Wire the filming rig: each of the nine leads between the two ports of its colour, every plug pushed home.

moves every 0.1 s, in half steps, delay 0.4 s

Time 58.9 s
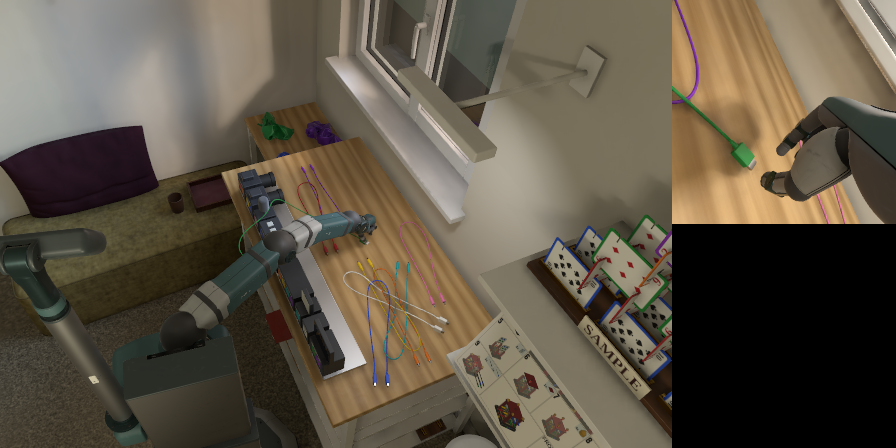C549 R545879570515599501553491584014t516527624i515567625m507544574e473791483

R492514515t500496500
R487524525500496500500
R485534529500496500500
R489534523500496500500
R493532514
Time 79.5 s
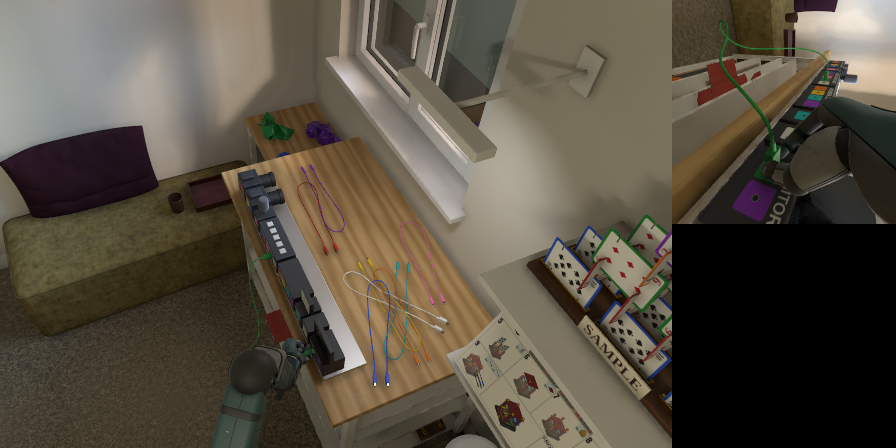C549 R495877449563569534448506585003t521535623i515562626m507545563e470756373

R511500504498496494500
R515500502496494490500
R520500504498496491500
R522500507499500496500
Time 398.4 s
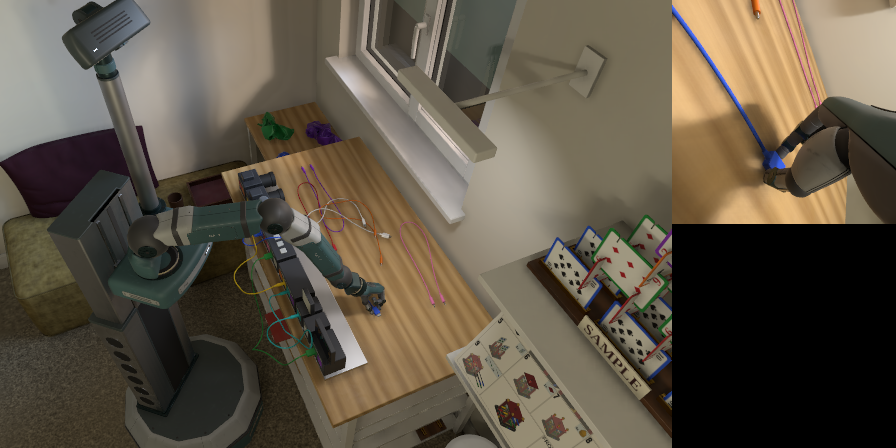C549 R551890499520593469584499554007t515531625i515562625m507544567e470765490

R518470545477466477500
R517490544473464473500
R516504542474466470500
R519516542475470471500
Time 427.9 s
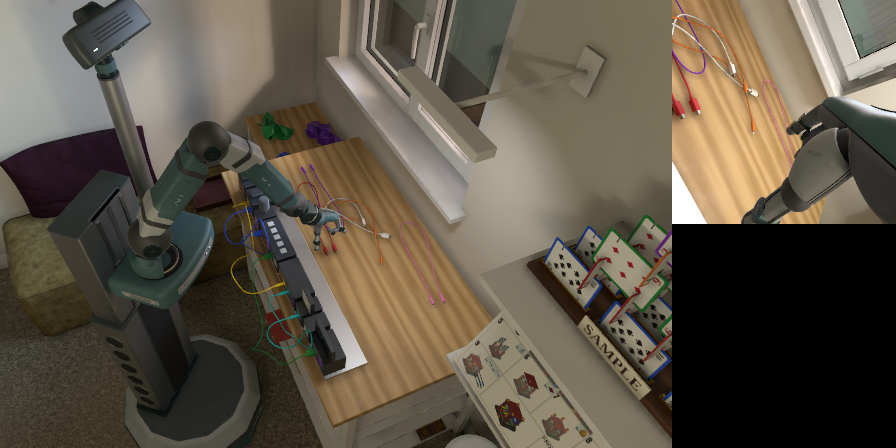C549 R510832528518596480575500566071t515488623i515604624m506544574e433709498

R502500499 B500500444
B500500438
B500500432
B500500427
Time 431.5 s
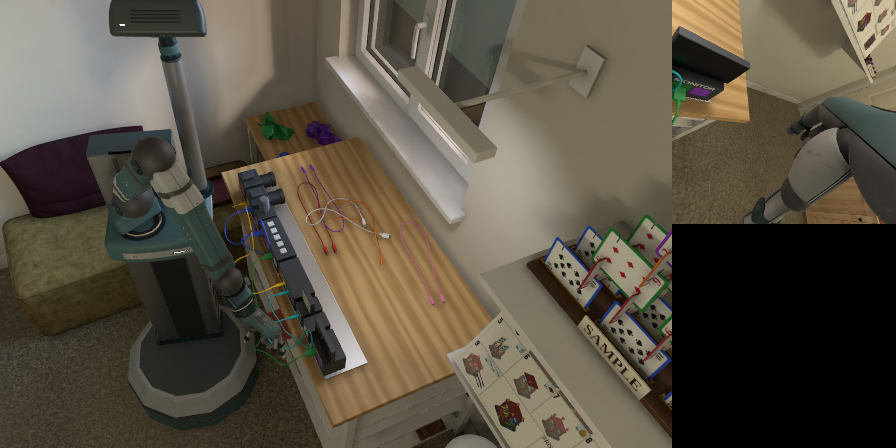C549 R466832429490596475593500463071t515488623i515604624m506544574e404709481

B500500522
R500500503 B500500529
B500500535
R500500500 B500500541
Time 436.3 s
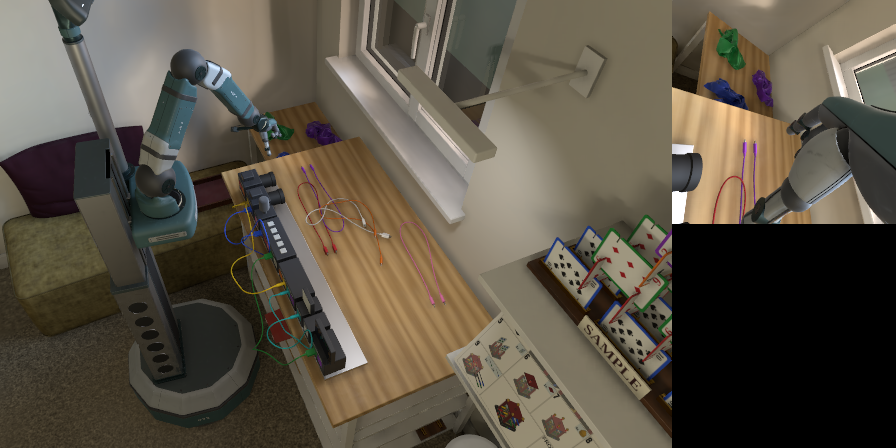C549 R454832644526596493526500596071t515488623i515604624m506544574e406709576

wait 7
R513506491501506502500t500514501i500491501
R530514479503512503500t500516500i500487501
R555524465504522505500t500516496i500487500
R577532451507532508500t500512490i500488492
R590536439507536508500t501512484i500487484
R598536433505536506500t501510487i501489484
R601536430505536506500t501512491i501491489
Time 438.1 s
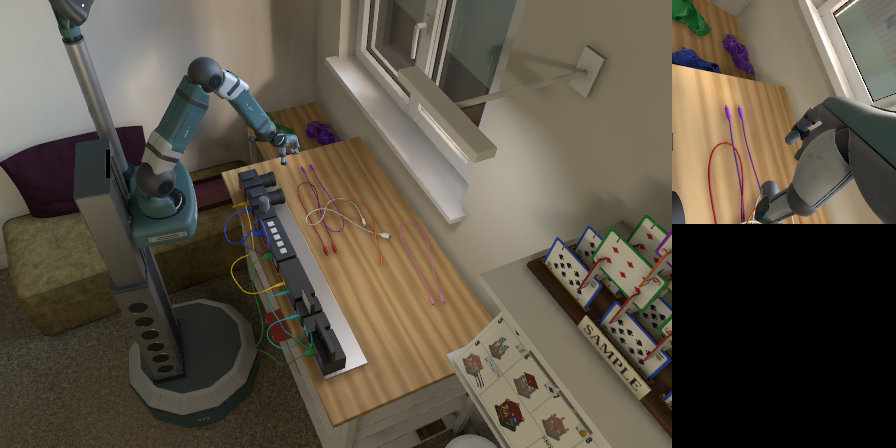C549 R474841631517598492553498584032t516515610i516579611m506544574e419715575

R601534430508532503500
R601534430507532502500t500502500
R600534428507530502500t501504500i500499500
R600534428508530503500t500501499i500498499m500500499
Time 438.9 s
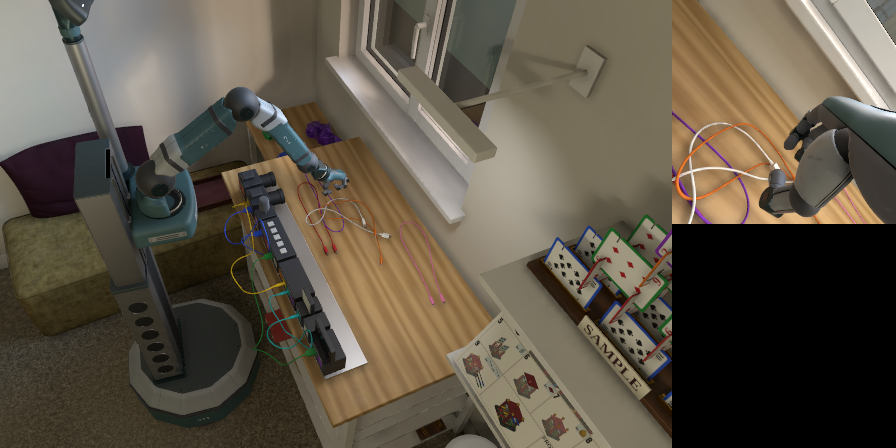C549 R516856602506600497588496548016t517525606i517568608m506543574e443733566

R574554448506518500500t500500501i500501500m500500501
R561562457504514499500t500499501
R549562465504512499500
R534548475503508497500
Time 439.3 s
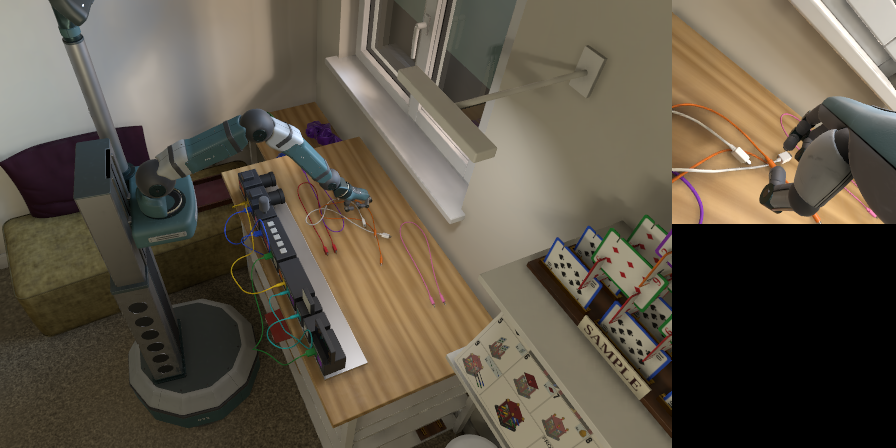C549 R537865588503600502596496528013t517527606i517566607m506543573e453747559

R522532486502504499500
R512514492
hold
hold
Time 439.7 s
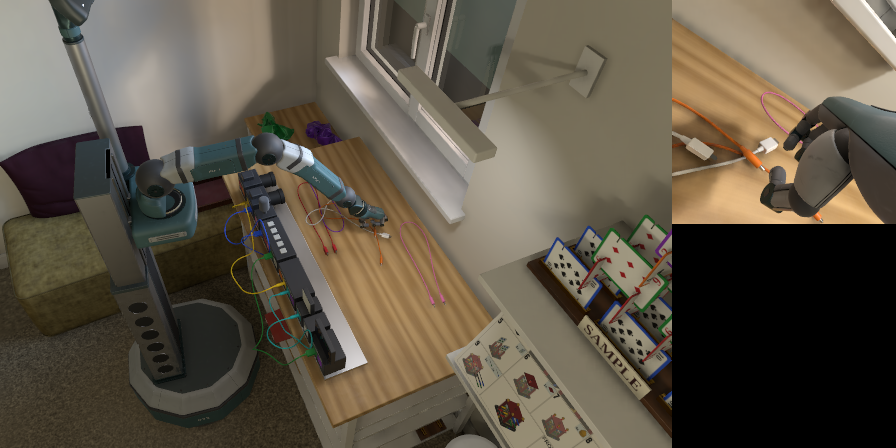C549 R551877579503600505599497516013t517527607i517567607m506543574e460765554

hold
R501508510504504502500t500502499i500499500
R502518520508508506500t500504499i500497499m500500498
R501528531511512509500t500501500i500499500m500500501
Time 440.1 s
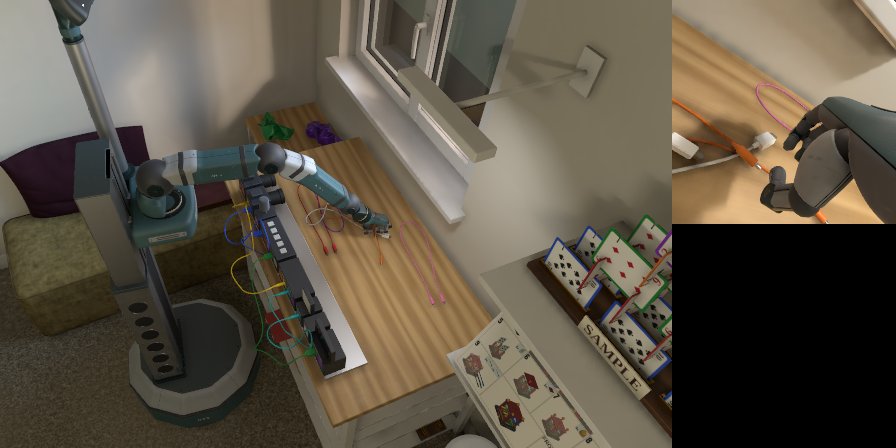C549 R554882577503600506599496514013t517527607i517567607m506543574e461771553

R502532536514514509500t500503499i500497499m500500499
R501534528508510506500t500499500i500499500m500500501
R499532514504504502500t500502499i500497499m500500499
R500524503503502500500t501499501i500501501m500500501
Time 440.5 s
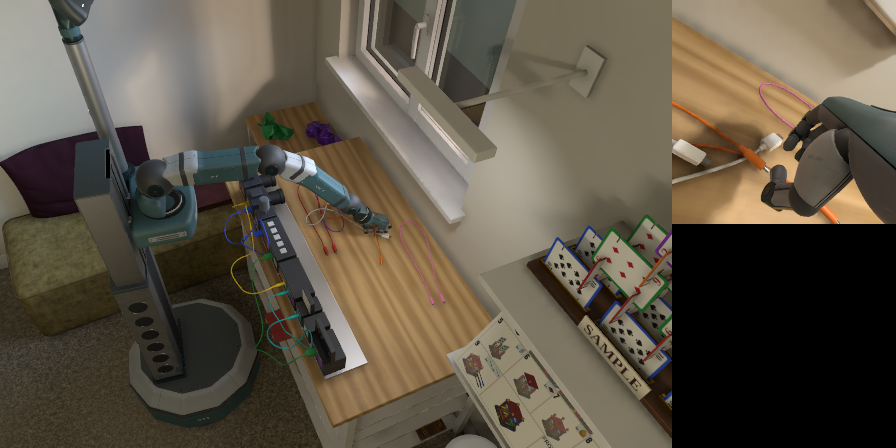C549 R554884579501600509599498511012t517528606i517566607m506543574e461773554

R500516500
R500508500500500500500t500499501
hold
hold
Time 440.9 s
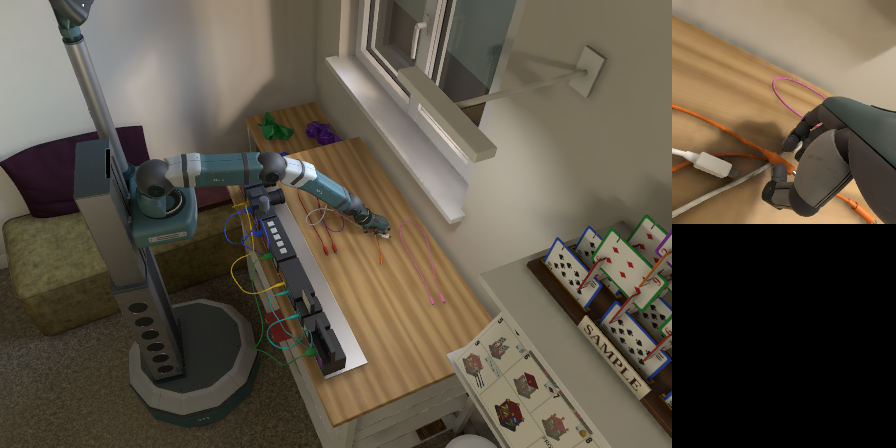C549 R554891585497599515600502503008t517530606i518564607m506543573e460782556

hold
hold
Rt500505500i500495500
R500502500
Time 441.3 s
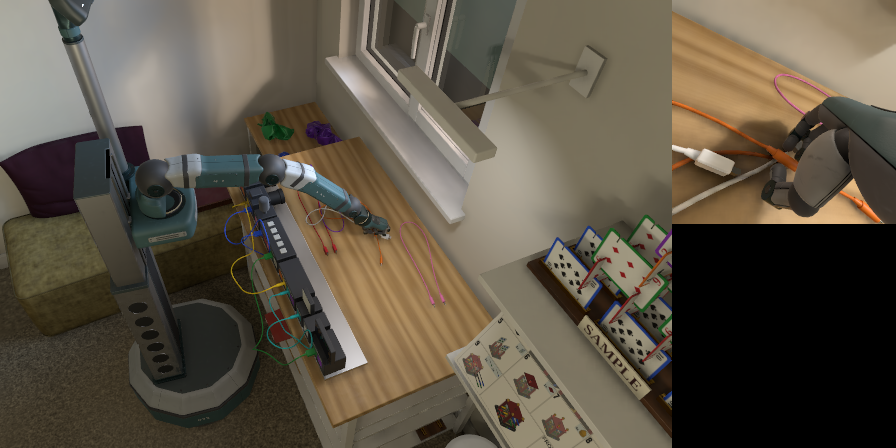C549 R554893585497599515600502503010t518529607i518565608m506543574e460785556

hold
Rt500502500i500495500
Ri500495500
Rt500497500
Rt500498500i500499500
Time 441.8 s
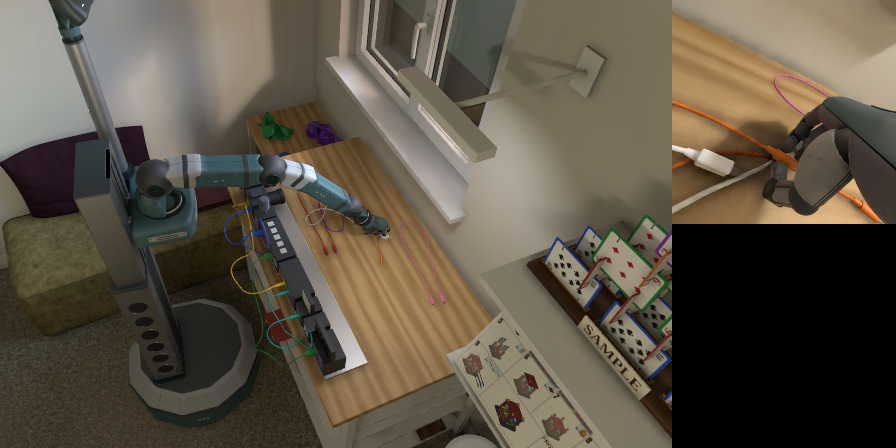C549 R554893585497599515600502503005t517532607i518562608m506543574e460785556

Rt500501499i500499499m500500499
Rt501504498i501498498m500500497
hold
Rt501504498i501496499m500500497
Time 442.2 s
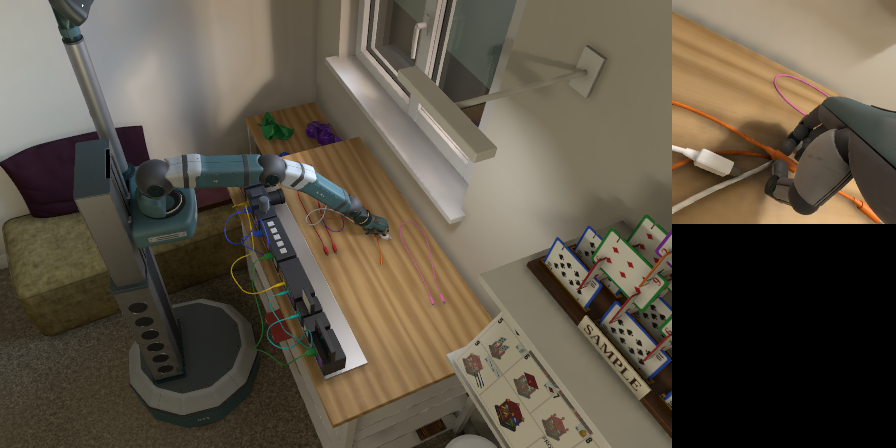C549 R554893585497599515600502503002t517534607i518557608m506543574e460785556

Rt500503499m500500497
Rm500500497
Rt500504499m500500497
Ri500496499m500500497
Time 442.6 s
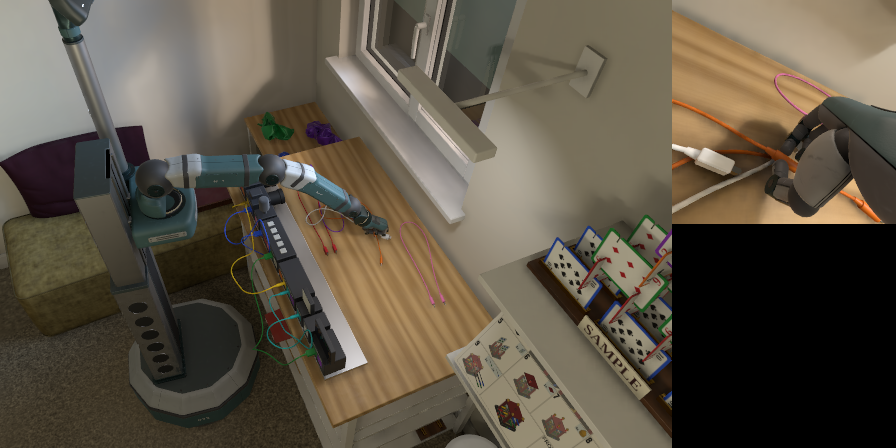C549 R554893585497599515600502503000t518534606i519556607m506543572e460785556

Rm500500497
R500498500
R500492500i501496498m500500497
R500486497
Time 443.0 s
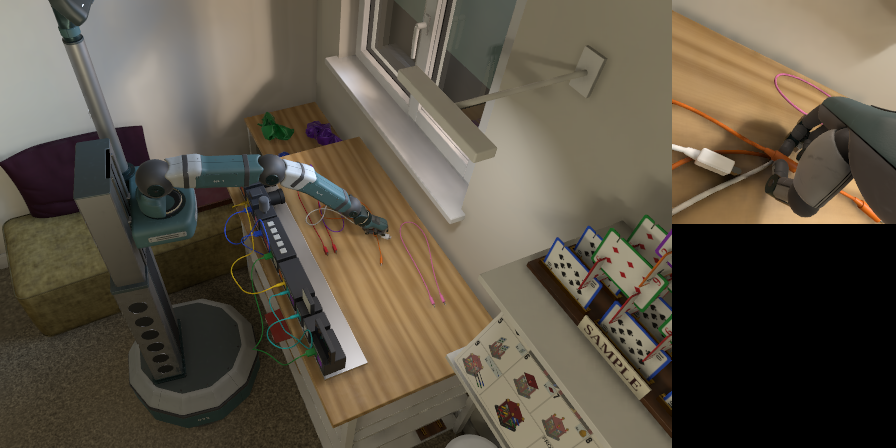C549 R554893585497599515600502503000t518534606i519555607m506543568e460785556

R496484493
R491486481500502500500m500501499
R486492469500504500500
R484498461500506500500
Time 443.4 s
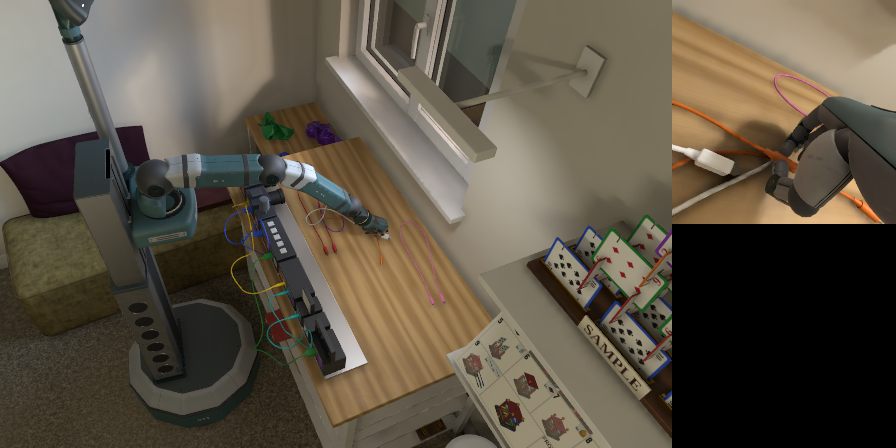C549 R554892585497599515600502503000t518535606i519555608m506543565e460784556

R483500459501506502500
R483498459500506500500
R481500458500506500500
R485504462
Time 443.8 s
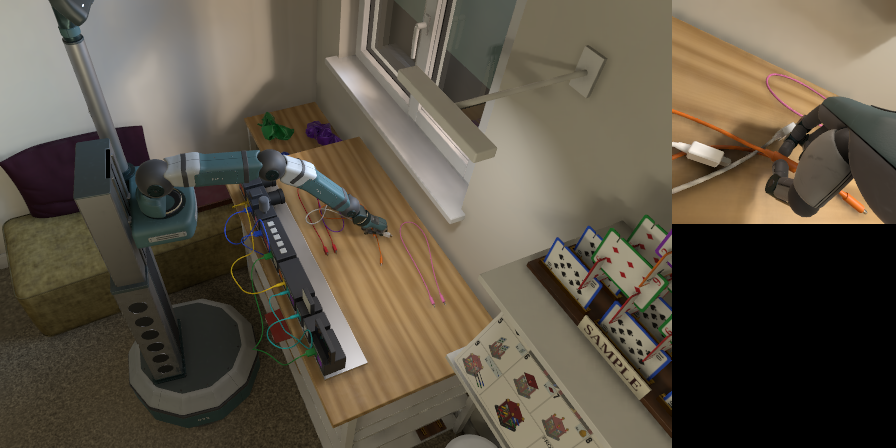C549 R552889581498599515600502502000t518535606i519555608m506544563e461778555

R489512472500504500500
R495516486499502498500
R498522494497498497500
R499520498492490497500
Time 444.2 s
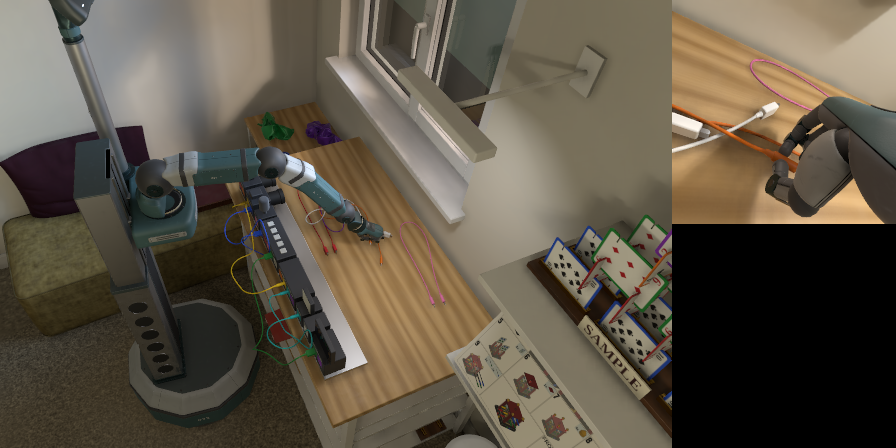C549 R548889573499599516600502497000t518535606i519555608m506544563e461773551

R500512500485480498500
R503504503479472497500
R501502504476468497500
R500502503475464496500
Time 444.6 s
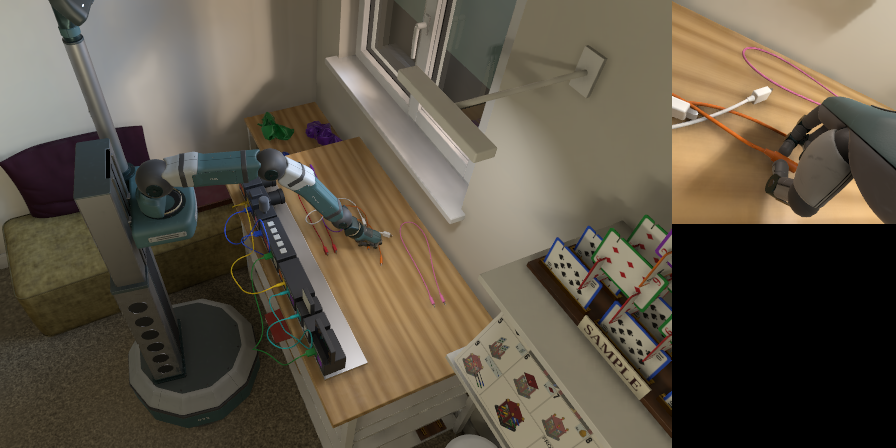C549 R547892569500599515600501496000t517535606i519555608m506544563e462774549

R500502503475464493500t501503499i500497498
R498500504475466493500t501502500i500498499m500500502
R497502503475466493500m500500503
R498502501475466490500m500500504
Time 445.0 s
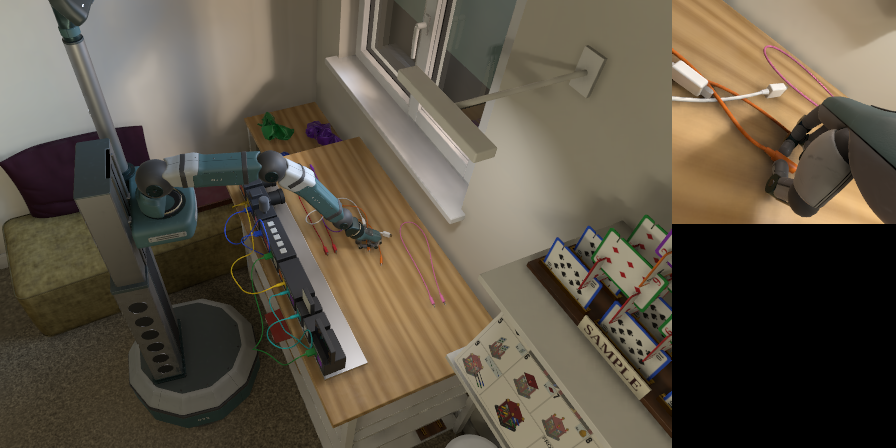C549 R547894569500600501599499515000t518535606i519555608m506544563e462776550

R498502501475466487500t500502499
R497502503475466484500
R497502503476468481500t499503499i500497498
R497502503477470480500i501496498
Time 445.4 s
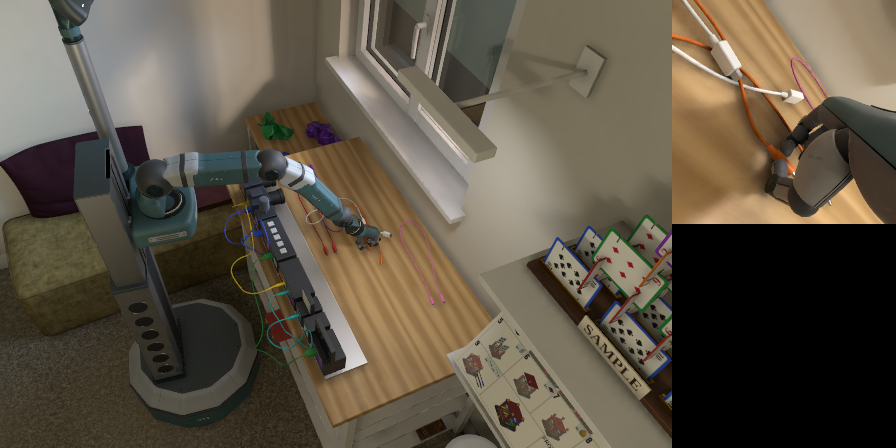C549 R547894568508598483591500541000t518534607i519555608m506544564e462776551

R497502503476470479500t500504499m500500499
R497504503476472476500t500504498m500500498
R496504501476474473500i500495497m500500497
R496504498479478476500
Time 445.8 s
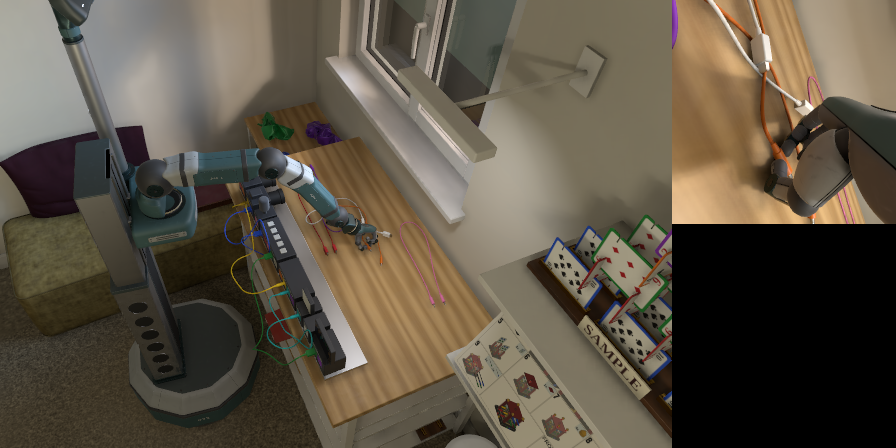C549 R548894568523593471580499560001t518534607i519556608m506544567e461775553

R497504500483484480500m500501498
R499504498491490487500
hold
hold
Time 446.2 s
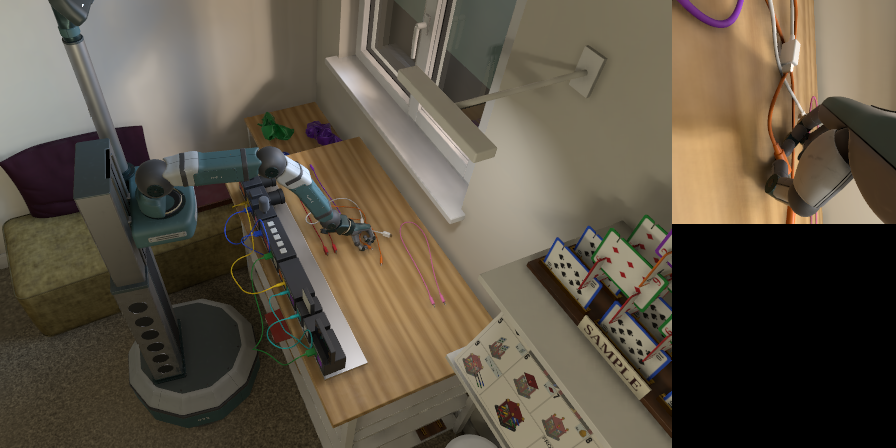C549 R548893569548579462563499578001t518534607i519556608m506544565e461775554

R500504497500500500500t501506498i501494497
Rt501510496i502491495m500500501
Rt501513494i502488493
Rm500499500
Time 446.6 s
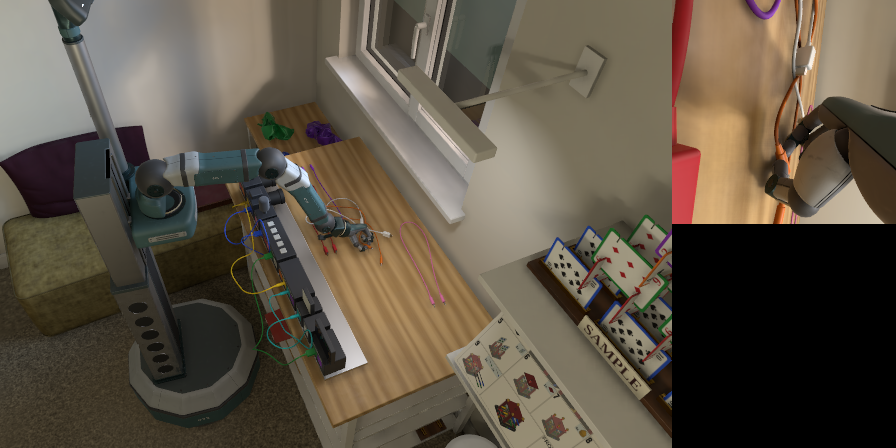C549 R548893569558571460556500583002t518534606i519556607m506545563e461777555

Rm500500499
R496508501t502512494
hold
hold
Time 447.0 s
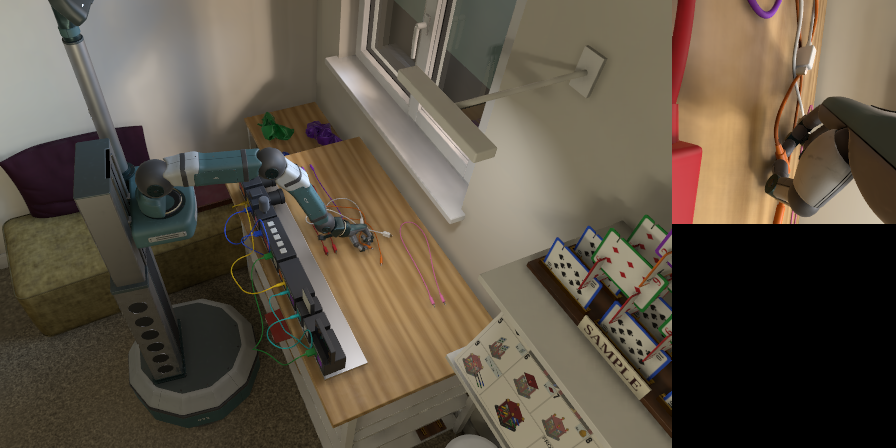C549 R548893569559570460556500583001t518535607i520556607m506545564e461777554

hold
hold
R497502500
R497492500
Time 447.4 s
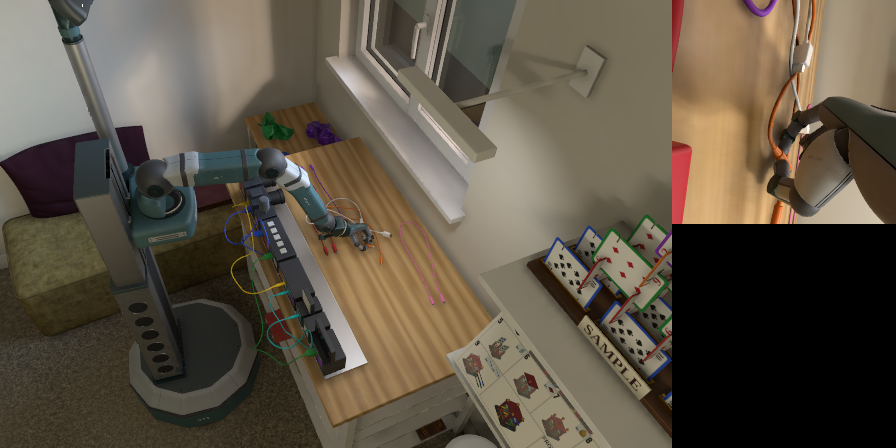C549 R549893569559570460556500583000t516536606i522555607m506545563e461776554

R496474501500500500500
R497454505500498494500t504509496i498489493
R490432519501496489500t504505498i498493495m500500499
R484416530500492482500t503504498i497494496
